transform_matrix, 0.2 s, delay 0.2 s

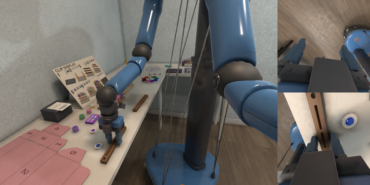R 463 125 18, 0 0 -100, 80 -60 0, 37. L 308 677 146, 0 0 -100, 0 -100 0, 94. Base. Camera 497 627 473, -28 -86 -43, -94 34 -7
right matrix: 0.603 0.798 0.000 0.463 0.798 -0.603 0.000 0.125 0.000 0.000 -1.000 0.018; gripper: 0.037
left matrix: 1.000 0.000 -0.001 0.308 0.000 -1.000 0.000 0.677 -0.001 0.000 -1.000 0.146; gripper: 0.094
base: 0.000 0.000 0.000

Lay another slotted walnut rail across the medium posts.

right matrix: 0.603 0.798 0.003 0.463 0.798 -0.603 0.002 0.125 0.003 0.001 -1.000 0.015; gripper: 0.012
left matrix: 1.000 0.000 0.000 0.307 0.000 -1.000 0.000 0.677 0.000 0.000 -1.000 0.146
